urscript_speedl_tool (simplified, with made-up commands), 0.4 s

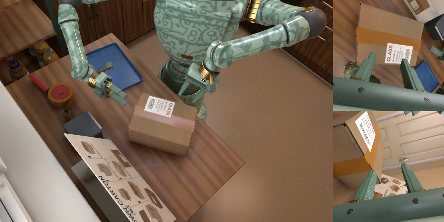R -90 886 575, 84 9 -54, 6 -100 -7, 50. L 155 796 545, -36 92 -16, -90 -30 31, 50. Base. Camera 1054, 8 86 51, 100 -9 0

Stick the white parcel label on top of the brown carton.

halt
